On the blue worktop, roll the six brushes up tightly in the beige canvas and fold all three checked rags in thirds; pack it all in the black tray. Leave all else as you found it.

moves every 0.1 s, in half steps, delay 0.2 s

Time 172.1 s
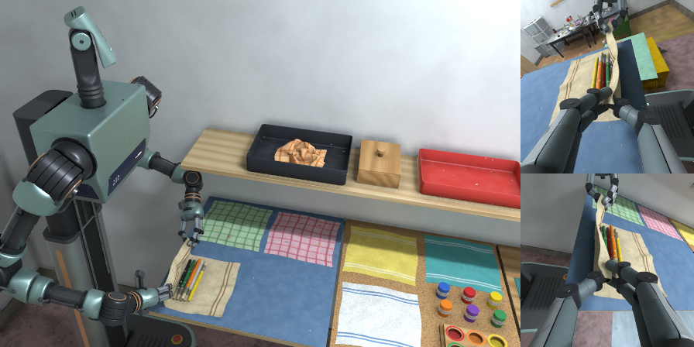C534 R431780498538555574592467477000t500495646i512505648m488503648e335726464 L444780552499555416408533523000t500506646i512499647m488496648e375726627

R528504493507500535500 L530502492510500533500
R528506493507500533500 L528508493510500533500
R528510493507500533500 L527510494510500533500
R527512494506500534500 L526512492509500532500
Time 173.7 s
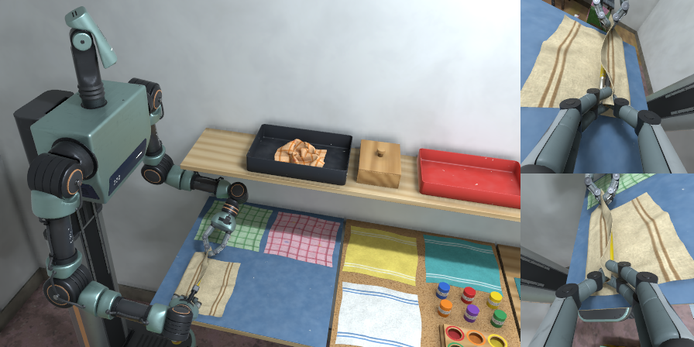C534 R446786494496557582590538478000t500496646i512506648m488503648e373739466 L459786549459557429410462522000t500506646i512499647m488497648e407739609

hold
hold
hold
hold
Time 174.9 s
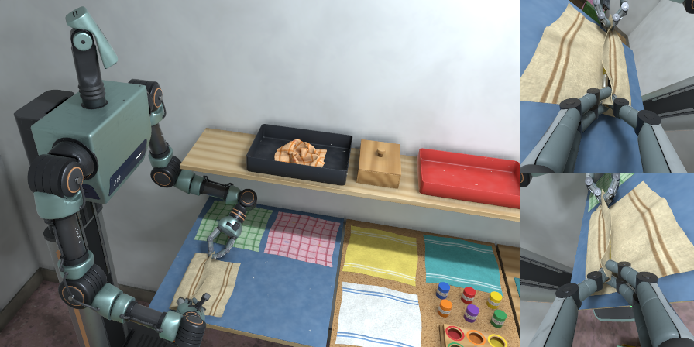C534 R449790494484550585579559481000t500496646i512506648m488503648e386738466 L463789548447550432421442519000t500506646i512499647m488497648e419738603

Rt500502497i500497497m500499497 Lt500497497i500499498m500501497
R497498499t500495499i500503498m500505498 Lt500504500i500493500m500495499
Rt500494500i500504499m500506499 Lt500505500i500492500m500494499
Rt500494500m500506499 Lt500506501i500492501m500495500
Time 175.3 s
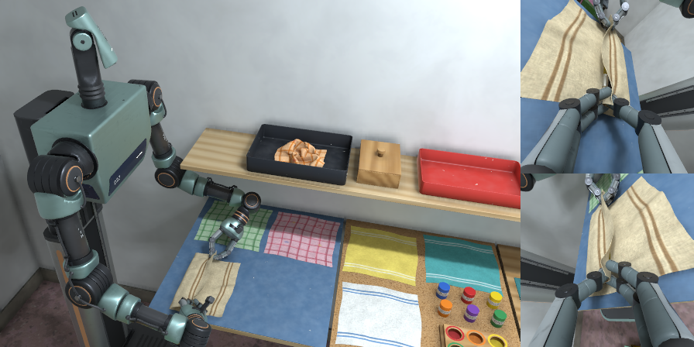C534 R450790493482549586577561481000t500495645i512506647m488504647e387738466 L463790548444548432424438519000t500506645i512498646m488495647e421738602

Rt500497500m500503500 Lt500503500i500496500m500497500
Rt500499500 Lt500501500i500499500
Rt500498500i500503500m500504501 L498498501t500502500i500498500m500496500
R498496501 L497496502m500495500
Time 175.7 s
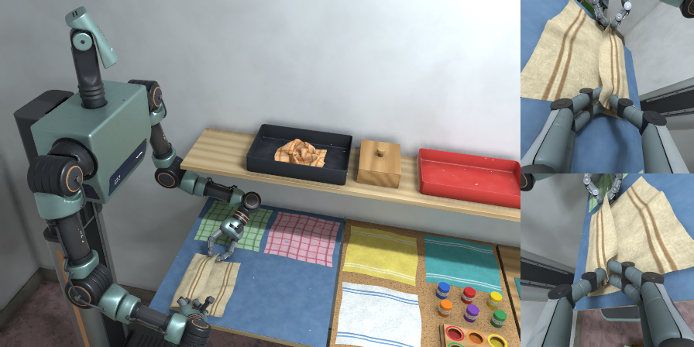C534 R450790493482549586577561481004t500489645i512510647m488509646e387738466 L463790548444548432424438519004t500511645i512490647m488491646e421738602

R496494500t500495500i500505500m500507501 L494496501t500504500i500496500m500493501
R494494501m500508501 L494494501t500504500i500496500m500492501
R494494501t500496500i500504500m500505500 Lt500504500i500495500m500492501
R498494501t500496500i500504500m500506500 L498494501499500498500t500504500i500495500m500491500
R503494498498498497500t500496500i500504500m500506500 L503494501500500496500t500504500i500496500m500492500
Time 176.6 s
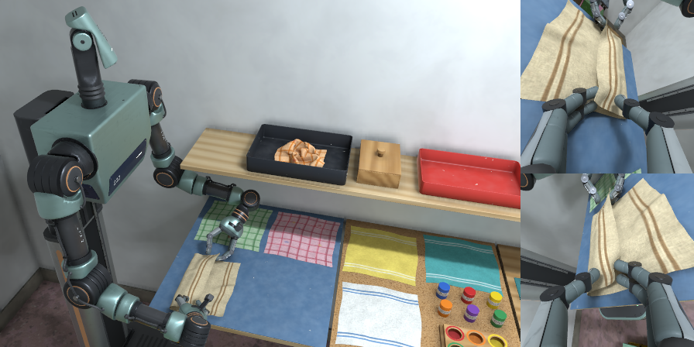C534 R450788493483551585579558480024t500479645i512519647m488521647e386738466 L463788548446551433421441519025t500520645i512481647m488476647e420738603

R503490501494498482500t500495500i500505500m500504500 L501490497496500481500t500505500i500495500
R500490507492500479500t500496500i500504500 L497488495497502479500t500505500i500495500m500499500
R497486511490500476500t500495500i500505500m500505500 L495486491497502474500t500504500i500495500m500498500
R497484515490498471500i500504500 L490486487496500470500t500504500i500496500m500497500
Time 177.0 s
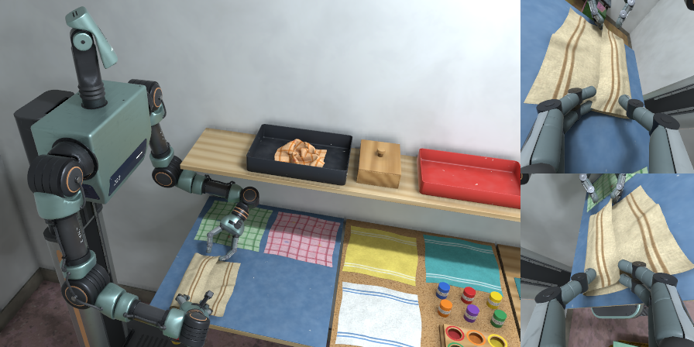C534 R452787493488555582585549479033t500474645i512525647m488525647e382738466 L465787548452555432415451521035t500526645i512475647m488473646e416739604

R496486516490498471500t500495500i500505500m500505500 L488486486496500470500t500504500i500496500m500496500
R495490519491500473500 L485488486496502472500t500504500i500496500m500496500
R492494523490500476500t500495500i500505500m500505500 L484492484497502474500t500505500i500495500m500495500
R490494527491498477500 L480496482498500476500
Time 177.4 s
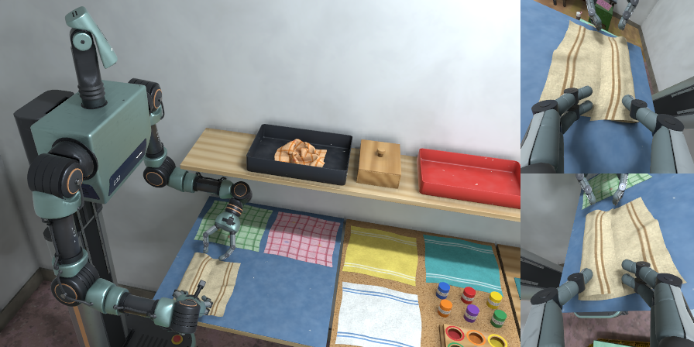C534 R451784496500563578593529477044t500469645i512530647m488530647e374739470 L463784545464563431407471522044t500531645i512470647m488470647e407739605

R489496532492498479500t500495500i500505500m500506500 L476496479498500476500t500505500i500495500m500495500
R489498532492500479500m500504500 L474496476499500478500
R489498532492500482500t500494500i500506500m500506500 L474498476498500480500t500505500i500495500m500495500
R486498531493500483500t500496500i500504500m500503500 L474500478499500482500m500496500
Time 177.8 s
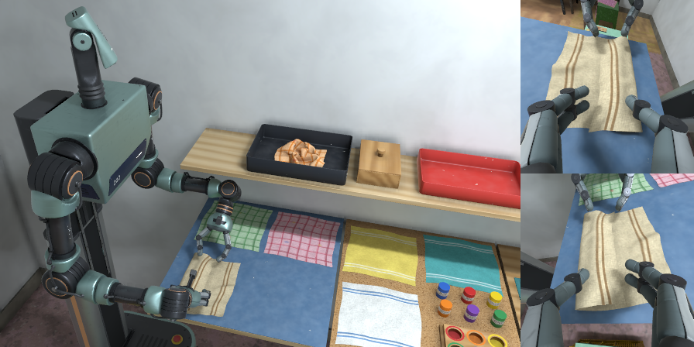C534 R450783502510567574597511477053t500464645i512534647m488535647e366739478 L459783541476567430403489523054t500536645i512465647m488465647e395739601

R486500527492500486500t500495500i500506500m500505500 L477500484500502484500t500505500i500495500m500494500
R485502522494500490500i500504500 L478500490499500487500m500496500
R486504515495500491500t500495500i500505500m500506500 L480502493499500491500t500505500i500494500m500495500
R485504511496500493500m500504500 L482504497500500493500i500496500
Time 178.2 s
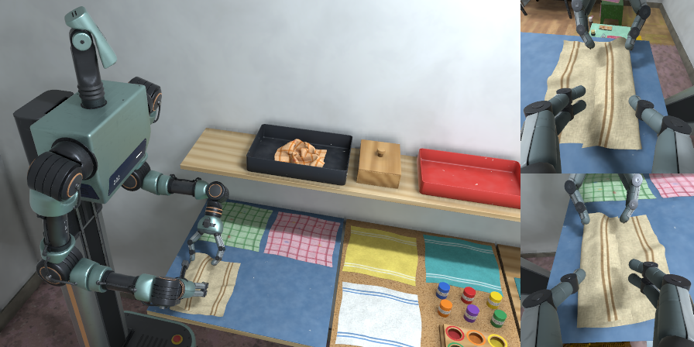C534 R447784508518569570597498476064t500459645i512540647m488540647e359737488 L454784536484569430403502524064t500541645i512460647m488460647e386737595

R484504509t500494500i500505500m500506500 L484506500501500495500t500505500i500494500m500495500
R485506506497500499500t500496500i500504500 L482506501t500504500i500496500m500496500
L489504502502500499500
R497500502499500498500
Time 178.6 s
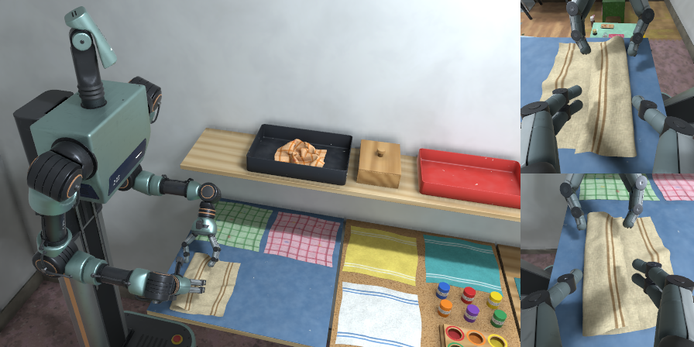C534 R444785510521570568597494476074t500454645i512545647m488545647e356736492 L451785536488570430403507524074t500546645i512455647m488455647e380735594

hold
hold
R497508499501500497500t500502500i500498500m500497500 L496506500498500497500t500499500i500501500m500501500
R494516501500500496500t500504500i500497500m500498500 L492514502499500494500t500495500i500503500m500503500
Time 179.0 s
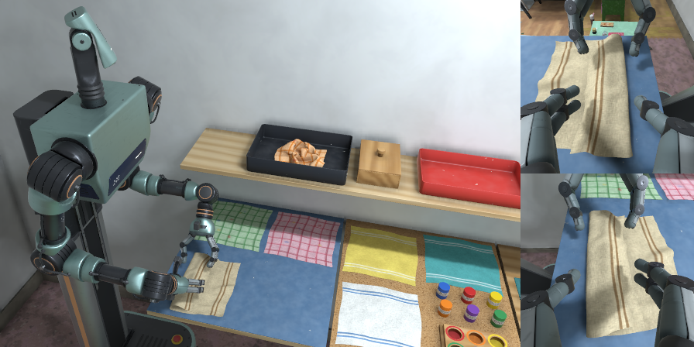C534 R444785510522571567597493476077t500452645i512546647m488547647e355736492 L450785536488571430403507524077t500548645i512453647m488454647e380735594

R491518501499500494500m500497500 L492518502499500494500t500497500
R494514501499500494500 L494518501499500494500t500497500i500502500
R497514502497500495500t500506500i500495500m500495500 L496516500t500499500i500502500m500502500
R498516501498500497500t500501500i500499500m500499500 L497514502498500497500t500497500i500503500m500503500
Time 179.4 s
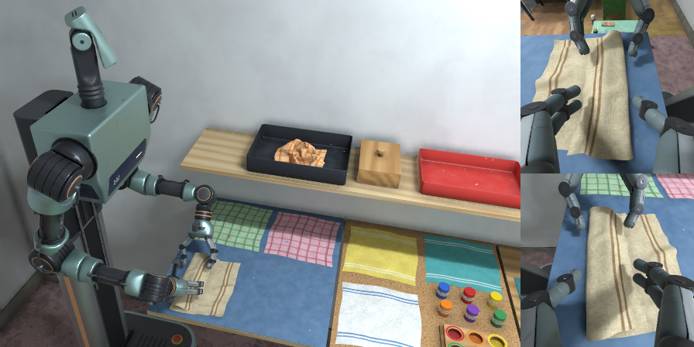C534 R443788510524570567597489476072t500455645i512544647m488545647e353735492 L449788536491570430403511524072t500545645i512455647m488456647e378735594

R498514501t500504500i500496500m500497500 L498512501t500499500m500502500
R500510500501500497500t500501500m500497500 L498510501501500497500t500496500m500503500
Rt500503500m500498500 Lt500497500i500503500m500503500
R497502499t500503500i500497500m500497500 L497502499
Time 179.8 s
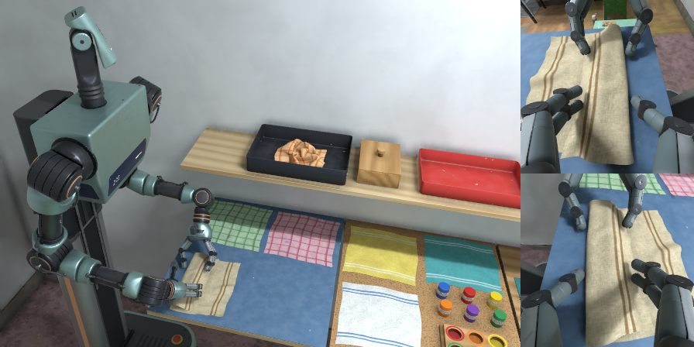C534 R443792511526570566596487477066t500459645i512541647m488542647e352735492 L448792536492570429404513524068t500543645i512458647m488458647e377734595

R497502499499500498500t500502500i500498500m500498500 L497502499499500498500t500493500i500505500m500505500
R497500499498500497500t500505500i500496500m500495500 L497502502498500497500t500490499i500507499m500508499
R496500500t500509499i500493499m500493499 L497500502t500490499i500507499m500508499
R496498500498500497500t500510499i500493499m500492499 L496500500500500496500t500491499i500507499m500508499
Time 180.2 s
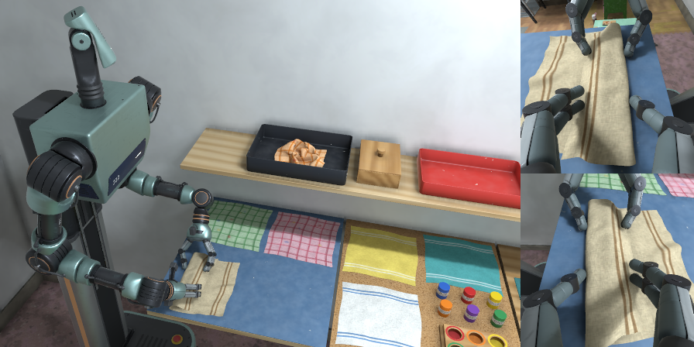C534 R442792511527570567596486477061t500461645i512538647m488540647e352735492 L448792536493570429404514524061t500539645i512461647m488461647e377734595

R496498500t500509499i500493499m500492499 L496498500t500492499i500507500m500509500
R496498500498500497500t500508499i500494500m500491499 L494498501501500497500t500492499
R497496502t500507499i500494500m500491499 L496498500t500493499i500505500m500509499
R497496502501500497500t500507499i500494499m500493499 L496496500498500497500t500493499i500506499m500508499
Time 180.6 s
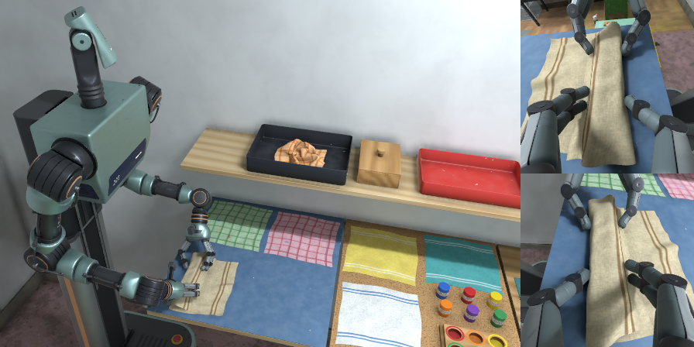C534 R441792511528570566596484477045t500470644i512531646m488533646e350734493 L447792537494570429404516524044t500530644i512470646m488467646e375733595

R496498500501500497500t500507499i500494499m500493499 L497498502498500497500i500506499
R496498500498500497500t500506499i500494499m500493499 L495498503t500497500i500503500m500505500
R494498501498500497500t500505499 L494500501501500497500t500497500i500503500
Rt500502500i500496500m500496500 L494500501501500497500m500505500
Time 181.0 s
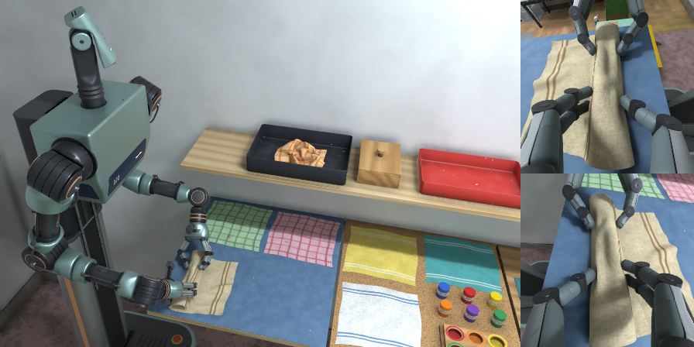C534 R441791511530569566595481477034t500476644i512526646m488528646e349733493 L447791537496569428405519523037t500526644i512473646m488471646e373733596

R496500500 Lt500497500i500504500
Rt500502500i500497500m500496500 Lt500496500m500505499
R498502501500500500500t500503500i500496500m500495500 Lt500495499i500504500m500506499
Rt500504499i500495499m500494499 L498502501500500500500t500496499
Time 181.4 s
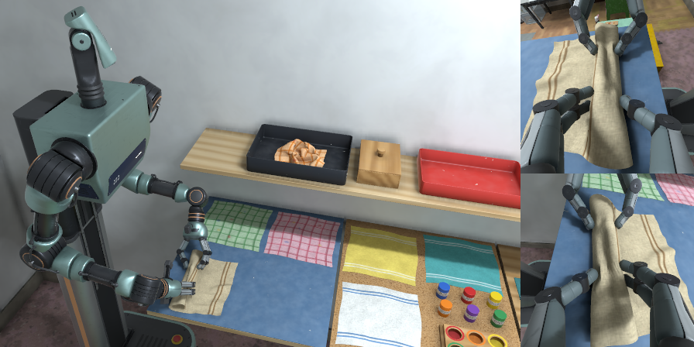C534 R440791511531569565595480477030t500478644i512524646m488526646e348733493 L446790537497569428405520523036t500526645i512474646m488472647e372732595

Rt500505499i500494499m500494499 Lt500496499
Rt500504499i500495499
Rt500502500i500497500m500496499
Rt500501501i500498500m500497500
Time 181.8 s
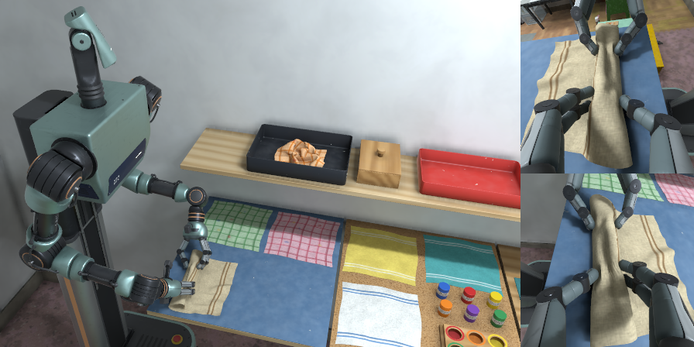C534 R440790511531569565595479477027t500479644i512523646m488524646e347733493 L446790537497569428405520523035t500525645i512474646m488473647e372732596

Rt500500501m500498500
Rt500500501i500498500
Lt500496499
Rt500499500i500498500m500498500
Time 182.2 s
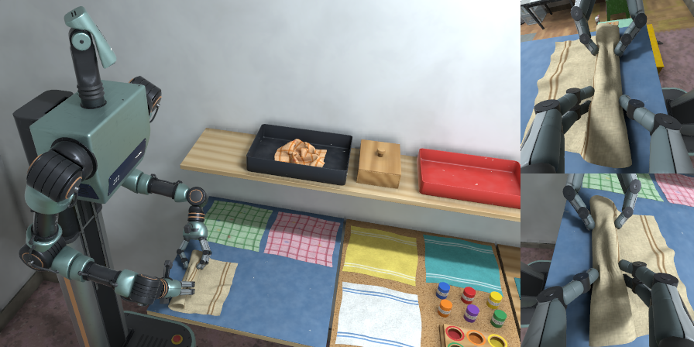C534 R440790511531569565595479477028t500478645i512523646m488525647e347733493 L446790537497569428405520523035t500525645i512474646m488473647e372732596

hold
Ri500498500
hold
hold
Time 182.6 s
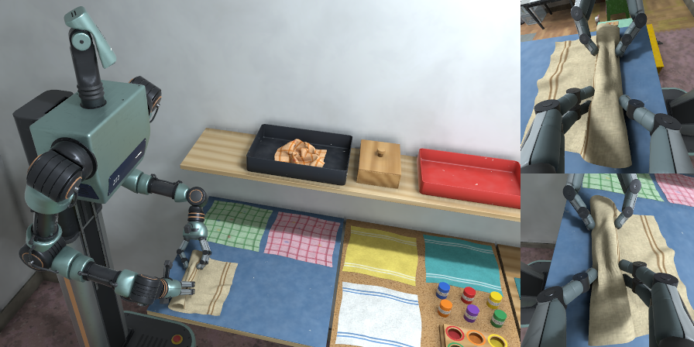C534 R440790511531569565595479477030t500477645i512524647m488525647e347733493 L446790537497569428405520523034t500525645i512474646m488473647e372732596

R500502500i500498500 L500504500501500502500
R502504499502500511500t500504499i500496499m500496499 L503504501503500510500
R502504499504500519500t500507498i500493498m500493498 L503504501506500518500
R502504499505500520500t500508498 L504504500507500519500
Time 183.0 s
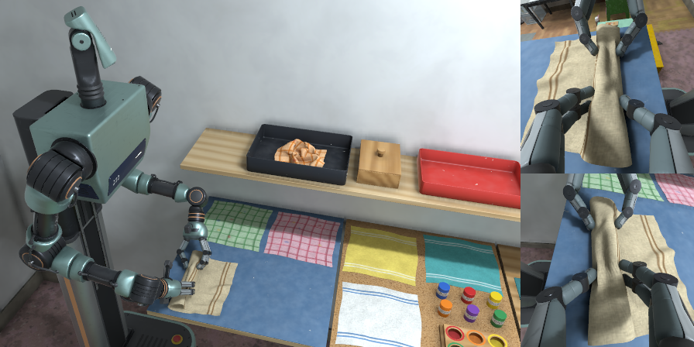C534 R440791511529569566595482476030t500477645i512524647m488525647e349733493 L446790537495569428404518523034t500525645i512474646m488473647e373733596

R502504499504500519500 L503504501506500518500
R502504499504500519500 L503504501504500519500
R502502499505500520500t500504499 L501502502505502520500
R503500498506500527500i500495499 L503498501505502525500
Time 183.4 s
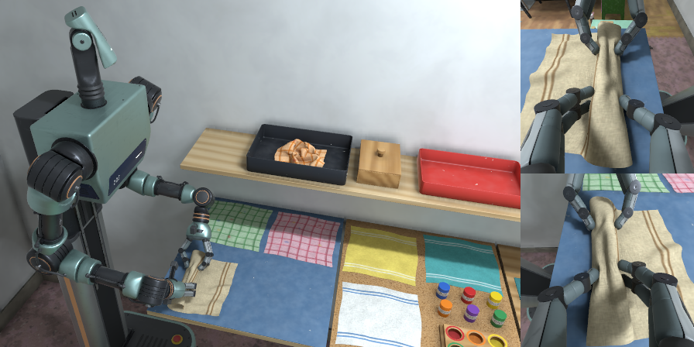C534 R441791511520570568597496476026t500480645i512522646m488523646e354735491 L447791536486570430403504523035t500525645i512474646m488473647e379735595

R503498498508500530500m500495499 L506496499507500528500i500504499
R506496499508500530500t500504499 L508496498506500531500t500496499i500504499m500505499
R506496499510500529500t500503500i500497500m500496500 L508494498505500529500
R506496499509500527500i500498500m500497500 L507494500504500528500t500498500i500501500m500502500
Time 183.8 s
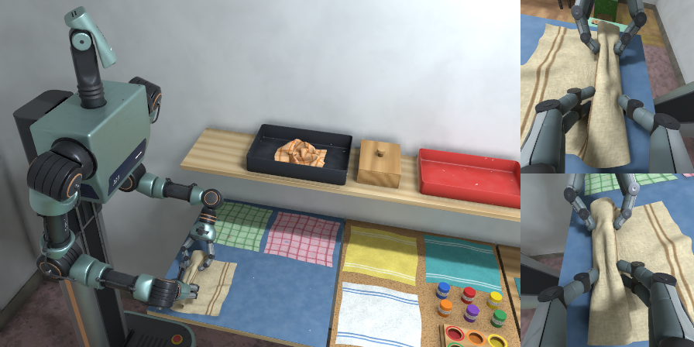C534 R442790511507569572596516476025t500480645i512520646m488523646e362738489 L448790536472569433404484523031t500524645i512476646m488476646e388738594

R506496499508500526500t500502500i500499500 L507494500505500525500
R506496499510500524500 L506494499504498523500i500501500m500502500
R508496498509500523500 L508496498501498522500t500498500
R508496498509502523500t500501500m500499500 L508496498501498522500
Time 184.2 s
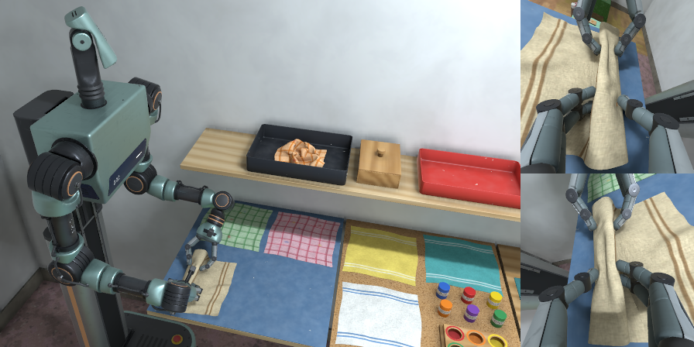C534 R443789511494564576591535478023t500480645i512519646m488521646e371739485 L449789536459564435409465522029t500523645i512477646m488477646e397739593

R508496498508502521500 L508494498503498521500t500498500i500501500m500502500
R503496498504500511500 L504496500501500513500
R500496500502500503500i500500501 Li500501500
Lt500499500i500502500m500501500
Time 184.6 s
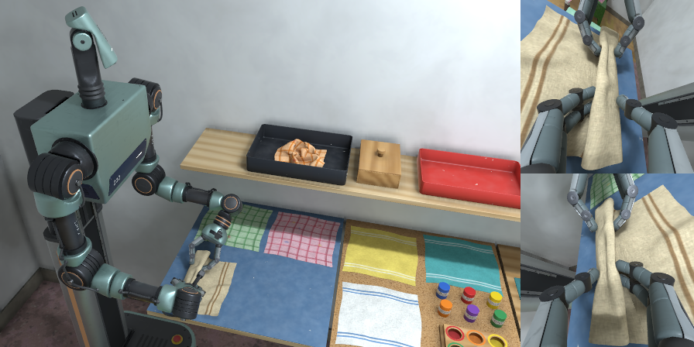C534 R445788510486559580585549479022t500480645i512519646m488520646e377740482 L451788536451559436415451521025t500521645i512478646m488479646e404740593

L496498500m500501500
Lt500499500
Lt500503501i500498501m500499501
Rt500496500i500503500m500502500
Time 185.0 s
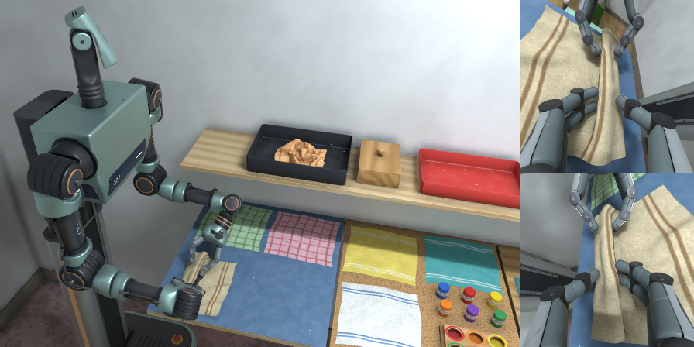C534 R445788510486559580585549479022t500481645i512519647m488520646e377740482 L451788536451558435415451521023t500520645i512480646m488480646e404740593

L497498499m500499500
L496498500
hold
hold
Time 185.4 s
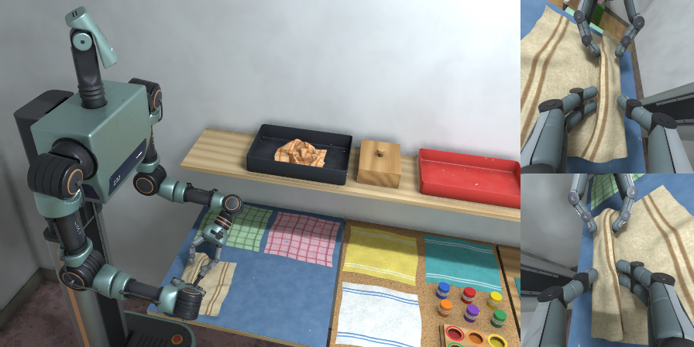C534 R445788510486559580585549479028t500477645i512522647m488522646e377740482 L450788536451558435415451521027t500523646i512478647m488478647e403740593

hold
hold
hold
R500494500499500494500t500498500i500502500m500501500 L502494499500500496500t500502500i500498500m500498500
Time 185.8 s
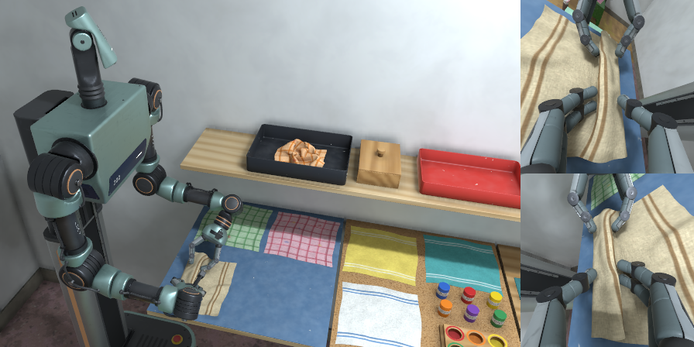C534 R445788510486559580585549479028t500477645i512522647m488522646e377740482 L450788536451558435415452521028t500523646i512478647m488478646e403740593

R502488499497500488500t500496500i500504500m500503500 L506488499498500492500t500503500i500497500m500496500
R502484499496500486500 L504486500498500489500t500503500i500497500
R502486499497500488500t500496500i500504500m500504500 L503486501497500488500t500504500i500496500m500496500
R502488499497500488500i500503500m500504500 L500488500495500484500
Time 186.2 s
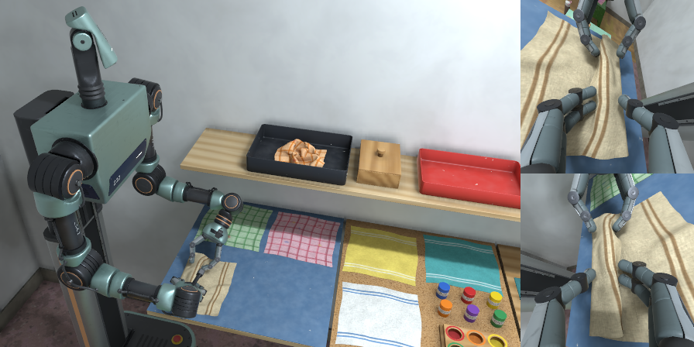C534 R446786510490561579588542478034t500474645i512525647m488524646e375740483 L452786535454560435413456521033t500525646i512476647m488475647e402740593

R502488499496500486500t500496500i500504500m500505500 L498488501494500482500t500504500i500496500m500497500
R501490497495500484500 L495488503495500480500
R500490496495500484500t500496500i500504500m500504500 L491486505496500477500t500503500i500496500m500496500
R500492496493500483500t500496500i500504500m500504500 L486486508494500473500m500497500
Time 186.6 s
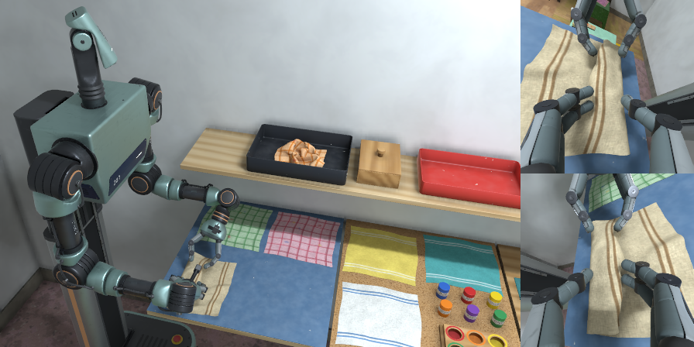C534 R446784509497563577592532477042t500470645i512529647m488529646e372739484 L452784536462564433408469523040t500529646i512472647m488472647e397739594

R497492495492500482500t500496500i500504500m500504500 L483488510492500470500t500503500i500496500m500496500
R497492495492500482500t500496500i500505500m500504500 L480490514491500468500t500503500
R498492492492498482500t500496500m500504500 L479490515492500466500t500504500i500497500m500497500
R499492491492498482500t500495500i500505500m500505500 L476492514491500464500
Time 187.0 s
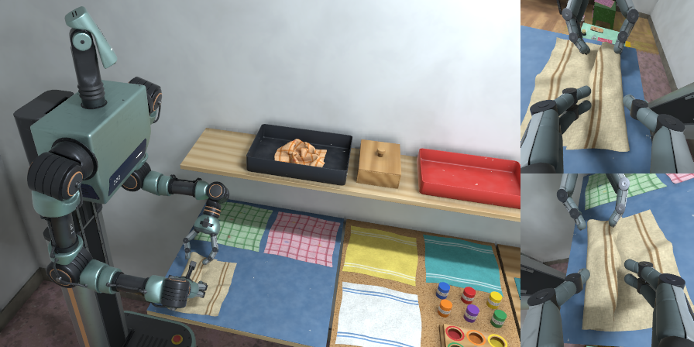C534 R447783508505568573595518476051t500465645i512533647m488533646e367739485 L449782538476567429403491524047t500532646i512468647m488468647e386737598

R497494490491500484500 L476494514492500466500t500503500i500497500m500497500
R497494490490500487500t500495500i500506500m500506500 L474494515490500467500
R496494489491500489500i500504500m500504500 L473496518490500467500t500502500i500497500m500497500
R497496490491500492500t500494500i500506500m500506500 L473498521487500466500t500502500
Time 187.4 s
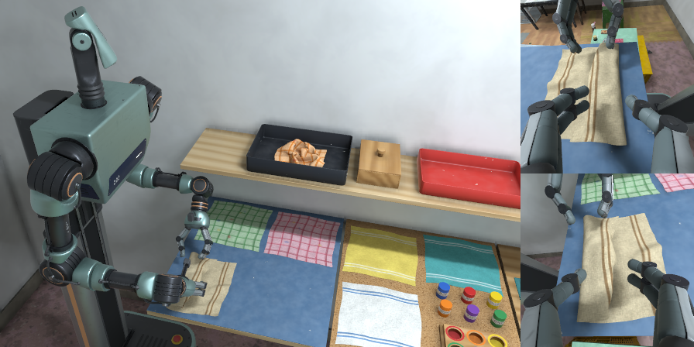C534 R447781506513571569597505476061t500461645i512538647m488538646e362738485 L444780541494566425405518524053t500536646i512465647m488466647e372731604

R497498490491500496500t500496500i500504500m500504500 L471500522486502464500t500502500i500498500m500497500
R497498490493500500500t500494500i500506500m500506500 L471500522486502464500t500502500m500498500
R497498488494500501500t500496500i500504500m500504500 L471500522485502467500t500502500i500498500m500498500
R496500486492500502500t500494500i500506500m500506500 L471500522485502467500
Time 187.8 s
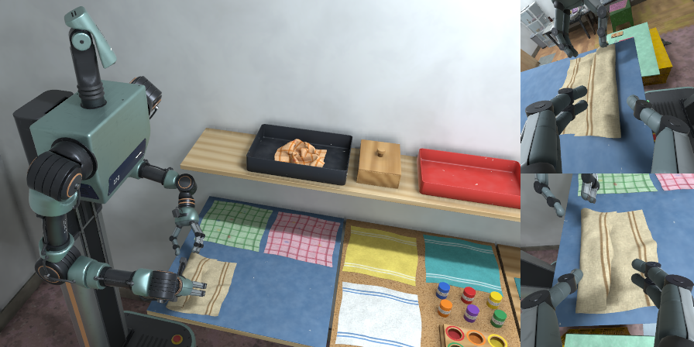C534 R446781503516575564597500476072t500455645i512544647m488544646e360738485 L439780545510558419413545521057t500538646i512464647m488463647e360722614

R498500485492500502500t500496500i500504500m500504500 L470500520486504464500
R499498487492500502500t500495500i500506499m500506500 L470504520488504463500t500501500i500499500m500499500
R498498485489500502500i500503499m500503500 L470506520489502465500t500501500i500499500m500499500
R496498486489500502500t500495500i500506500m500505500 L468506521489502465500
